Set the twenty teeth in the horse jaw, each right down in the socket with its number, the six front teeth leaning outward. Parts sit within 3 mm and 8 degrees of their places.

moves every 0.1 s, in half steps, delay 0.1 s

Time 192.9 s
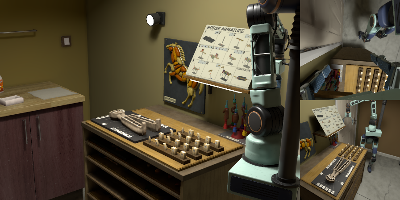C516 R638618675501600500447501415138e597522600

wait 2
B501502498
B502503496
B503505494
B504507492
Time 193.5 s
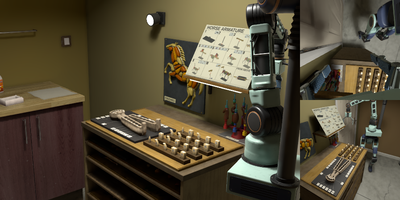C516 R638618674501600500447501415138e596522600

B504508489
B505509488
B506511486
B507513484
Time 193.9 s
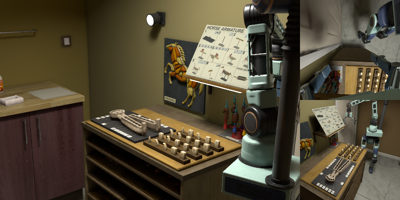C516 R638618671501600500444501417138e594522599

B508515482
B509516480
B510517478
B511519476
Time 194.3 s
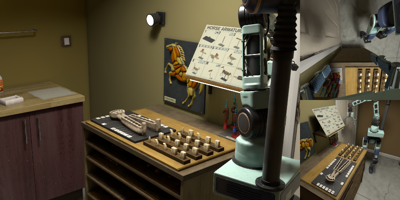C516 R637618666501600500440501420138e589522596

B512520475
B512521473
B513523471
B514524470
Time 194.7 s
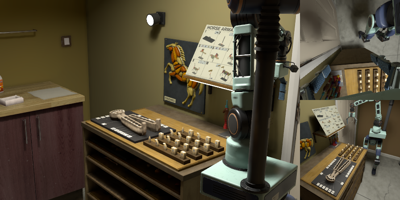C516 R635618658501600500433501426138e582522593

B515525468
B515526467
B516528465
B517529464
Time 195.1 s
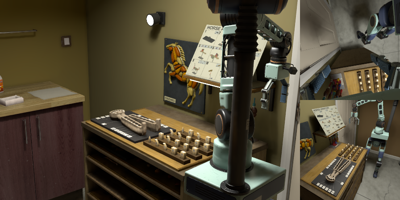C516 R632618649501600500426501433138e573522589

B517529463
B518530461
B519532459
B519533458
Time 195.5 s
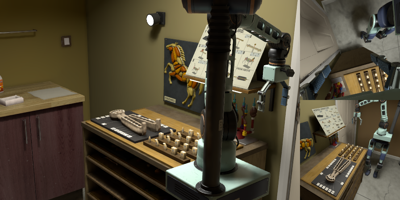C516 R627618639501600500418501442138e562522587

B520534457
B521534456
B521535456
B521536454
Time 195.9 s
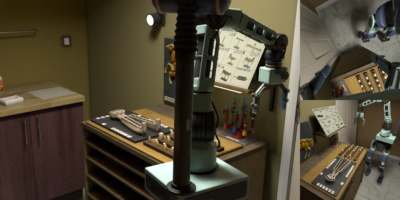C516 R620618628501600500411501453138e549522585

B521536453
B522537452
B523538452
B523538452
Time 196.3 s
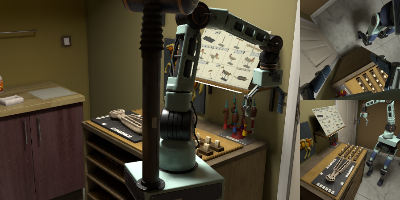C516 R612618617501600500406501467138e535522585

B523538451
B523539451
B524539451
B524539450
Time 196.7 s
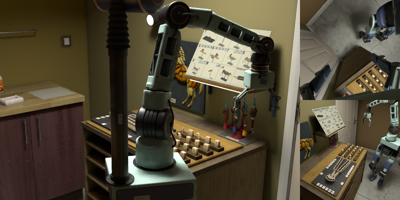C516 R601618608501600500402501481138e520522587

B524539450
B523539449
B524539449
B524540449
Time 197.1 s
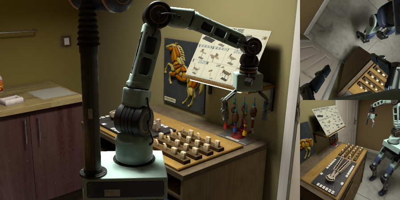C516 R588618599501600500400501497138e506522592

B524540450
B523539450
B523539450
B524539450
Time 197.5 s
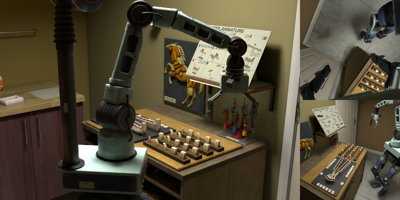C516 R575618594501600500401501512138e492522599

B524539450
B523538452
B522537452
B522537453
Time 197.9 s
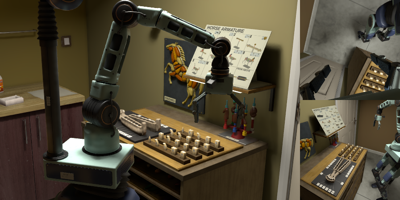C516 R561618590501600500404501527138e479522608

B522537453
B521536454
B521535454
B521534457
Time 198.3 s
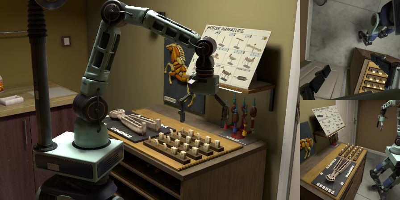C516 R547618588501600500409501541138e469522618

B520534458
B519533458
B519532459
B519531460
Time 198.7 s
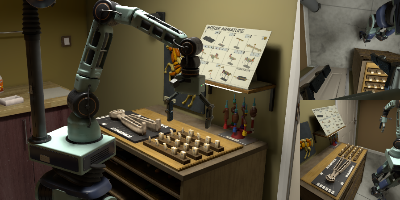C516 R534618589501600499415501552138e461522628

B518530462
B517529463
B516528465
B515526466
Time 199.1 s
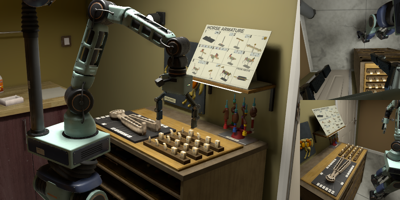C516 R523618591500600499421501562138e455522638

B515525468
B514524469
B513523471
B512522472
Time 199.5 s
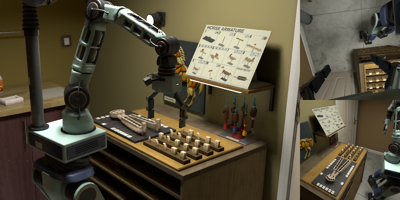C516 R516618593500600499427501568138e451522647

B511520475
B511519477
B510517478
B509516479
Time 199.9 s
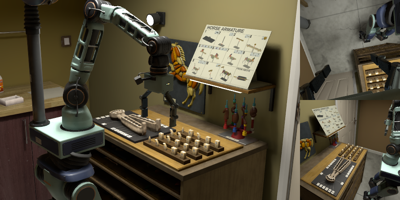C516 R508618595500600499433501574138e448522655

B508515482
B508514484
B507511486
B506510487
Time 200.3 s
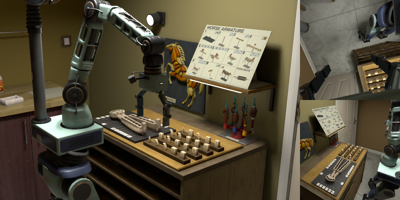C516 R503618598500600499438501578138e447522660

B504508489
B503507491
B503505493
B502504495
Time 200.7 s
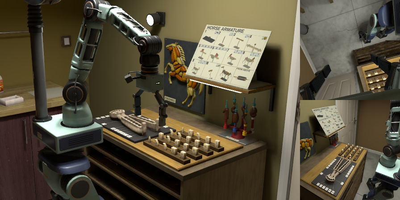C516 R500618599500600499440501580138e446522664

hold
hold
hold
hold
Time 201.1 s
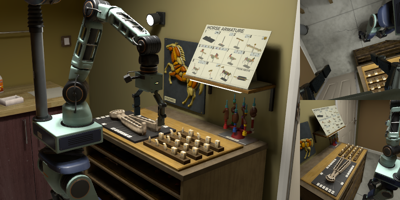C516 R499618599500600499441501581138e446522664

hold
R505504513500500500460
R511510528500504500460
R519518547500512500460
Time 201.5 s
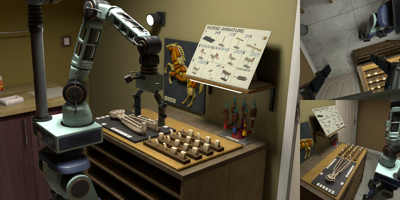C516 R500619601500600499441501581134e446522665

R526524564500522500460
R526524569500530500460
R524522563500536500460
R523522561500538500460
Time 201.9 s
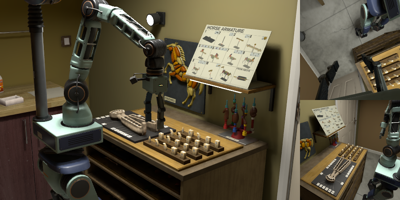C516 R506623614500600499457501590080e444521668

R523522561500536500460
R524522559500536500469
R524522559503538499500
R523524561503538499500
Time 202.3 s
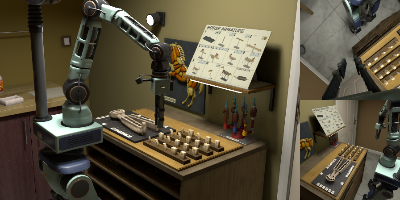C516 R511628627500600498484501599027e444521671

R523524561500536500500
R524524559500536500500
R523524558501538498500
R523526558501538498500
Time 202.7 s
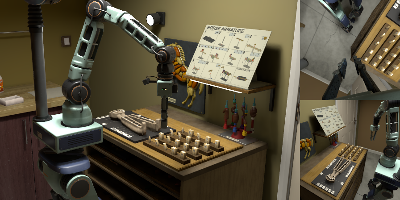C516 R517634640500600499512501599028e447522676

R523528558500538500500e522512536
R522532555500536500500e525514539
R524532554501536498500
R523534554501538498500
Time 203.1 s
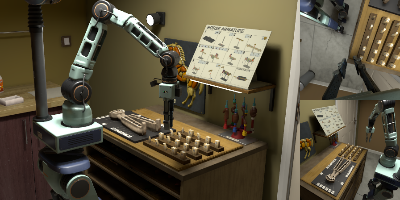C516 R522640653500600499540501592028e452525683

R521538553500536500500
R520542550500536500500
R519546547501536498500
R518554545501534498500
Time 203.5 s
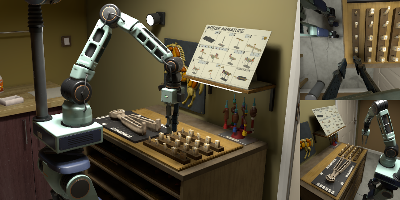C516 R526648663500600498562501579028e458529692

R516562539501530498500
R511564528500520500500
R505558513500510500500
R503540504501504498500
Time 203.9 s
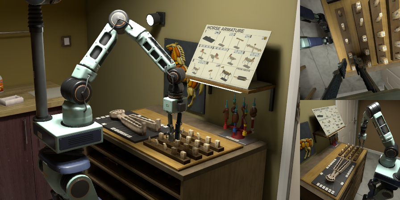C516 R529663672499600498578501563028e466536699

R500524500
R498510499
hold
hold
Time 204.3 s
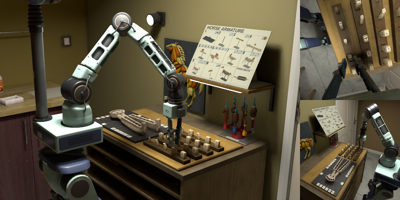C516 R529668672500600499578501562028e469539700

R500510500
R502524501
R503536499
R501538498
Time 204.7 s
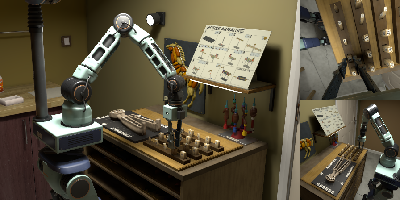C516 R529670672500600499578500562028e471540700

R500530500
R500518500
R500508500503500499500
hold
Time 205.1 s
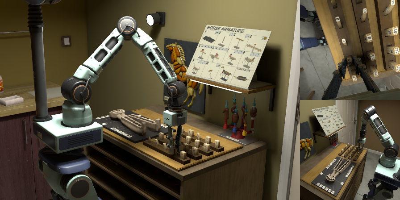C516 R530677672500600499578500562028e475543700

hold
R499498502500500500472
hold
R500500500
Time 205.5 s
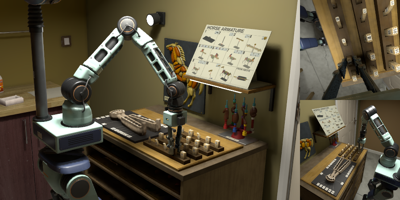C516 R530677672500600500578500562026e475543699

hold
hold
hold
hold
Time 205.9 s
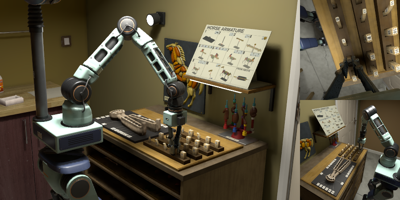C516 R530677672500600500578500562016e475543699

hold
R500496500
R500492500
R500490500
R500488500
R500486500
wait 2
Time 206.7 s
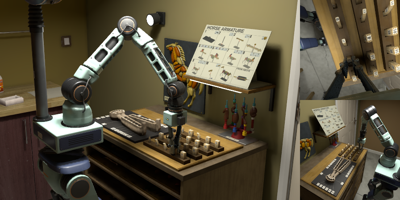C516 R530677672500600500578500562016e475543699

hold
R500484500
hold
hold
hold
hold
R500484500
hold
hold
hold
hold
R500484500
hold
hold
hold
hold
R500484500
hold
hold
hold
hold
hold
R500484500
hold
hold
hold
hold
hold
R500484500
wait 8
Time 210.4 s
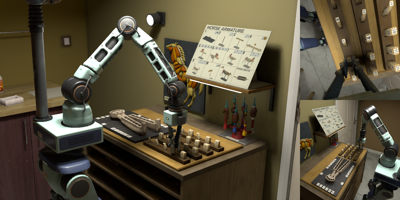C516 R530676672500600500578500562016e475543700

hold
hold
hold
R500484500
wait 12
R498484499
hold
hold
hold
hold
hold
hold
hold
hold
hold
hold
hold
R500484500
hold
hold
hold
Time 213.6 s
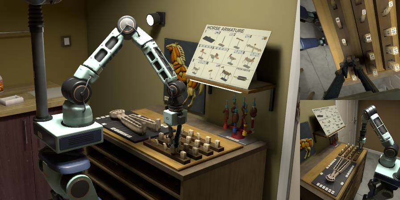C516 R530676672500600500578500562016e474542699

hold
hold
hold
hold
hold
hold
hold
hold
hold
hold
hold
R498484499
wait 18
R500484500
hold
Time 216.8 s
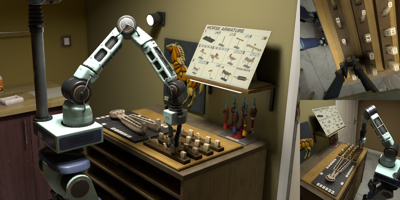C516 R530675672500600500578500562016e474542699

hold
hold
hold
hold
hold
hold
hold
hold
hold
R498484499
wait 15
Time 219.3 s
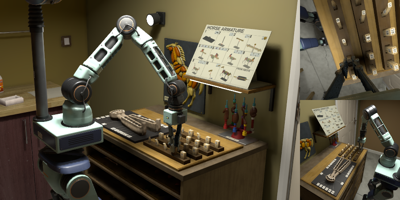C516 R530675672500600500578500562016e474542699

hold
R498484499
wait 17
R500484500
hold
hold
hold
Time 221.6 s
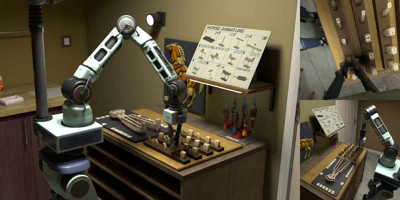C516 R530675672500600500578500562016e474542699

hold
hold
hold
hold
hold
hold
hold
hold
hold
hold
hold
hold
R498484499
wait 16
R498484499
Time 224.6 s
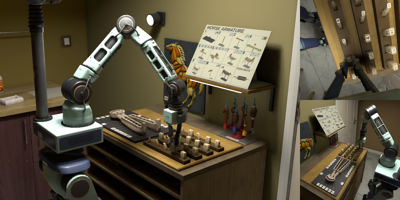C516 R530674672500600500578500562016e473542699

Re491498509
hold
hold
hold
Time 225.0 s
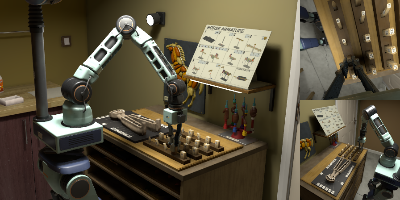C516 R530674672500600500578500562016e473542700

hold
R498484499
hold
hold
hold
hold
hold
R498484499
hold
hold
hold
hold
hold
hold
R498484499
hold
hold
hold
hold
hold
hold
R498484499
hold
hold
hold
hold
hold
hold
R498484499
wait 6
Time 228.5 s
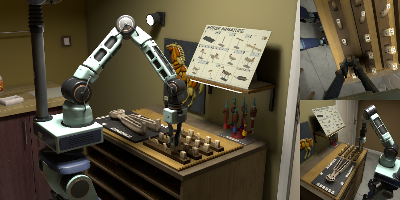C516 R530674672500600500578500562016e473542700

hold
hold
R499502502
hold
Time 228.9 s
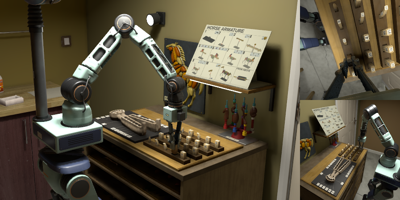C516 R530672672501600500578499562016e472541700

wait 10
R500498500
hold
hold
hold
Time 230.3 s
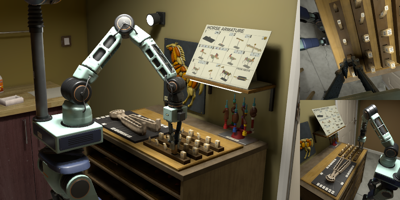C516 R530672672500600500578500562016e472541700

R500486500
R499466502
R493438510
R486420520500502500500
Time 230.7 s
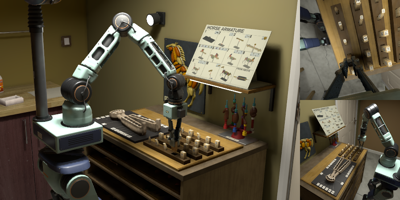C516 R529666672501600500578500562016e470539700

R473416540499504502500
R461426561499504502500
R450450578499504502500
R443472588499504502500
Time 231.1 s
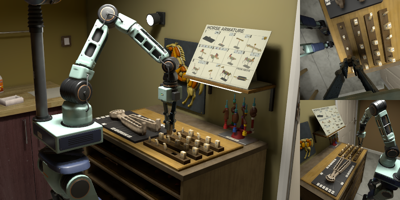C516 R523649683501600500580499560016e454530700

R441490591499504502500
R440498593499506502500
R443500592e453492510
R441500591502504501500e456494512
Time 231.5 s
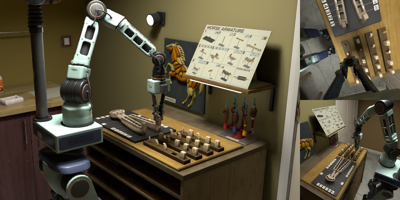C516 R510647703501600498582500557016e440526701

R439500595502506501500e459496511
R441500591
R444502591502504501500
R444508591502504501500
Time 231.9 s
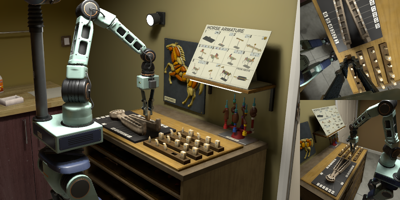C516 R497647724501600499584500555016e430525703

R451520576
R463532557501502503500
R480544530
R495550511
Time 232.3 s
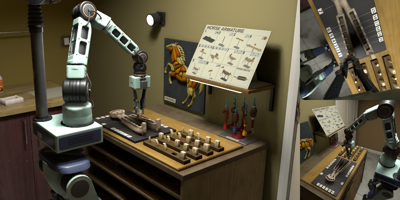C516 R488653739500600499585501553016e425527710

R500540500501500498500
R501526498
R500512500
hold
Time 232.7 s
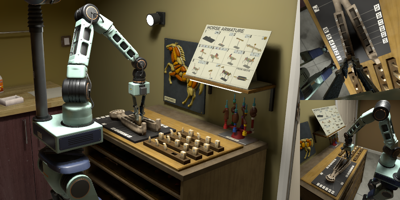C516 R487661740500600499585500553016e427530715

hold
R504500502
R505502503502500501500
R504506502
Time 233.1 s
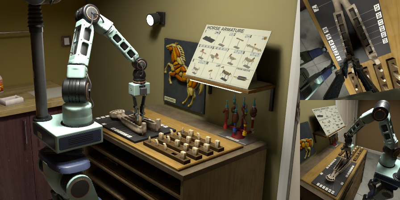C516 R488661740500600499585500553016e428531716

R502510501
R499516502
R500524500
R500524500
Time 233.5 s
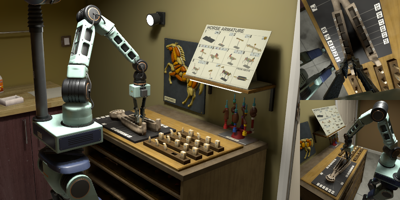C516 R488663740500600500585500553016e429532717

R500518500
hold
R500504500
hold
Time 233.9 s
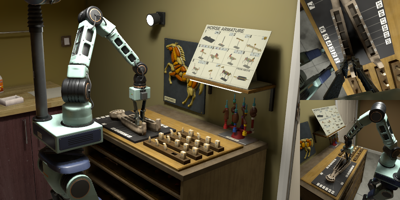C516 R488667740500600500585500553016e431533719

hold
R500500500
hold
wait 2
R500500500500500500512
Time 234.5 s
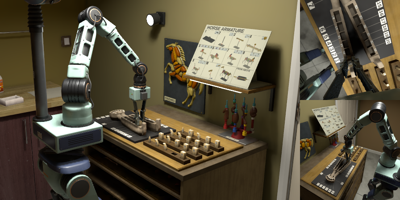C516 R488667740500600500585500553016e431533719

hold
hold
hold
hold
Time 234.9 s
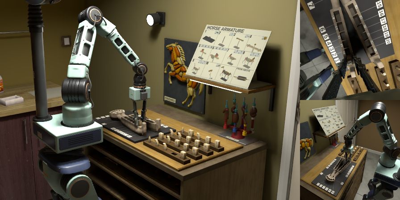C516 R488667740500600500585500553028e431533719

hold
R500488500
R501474498
R507460495
R517454488
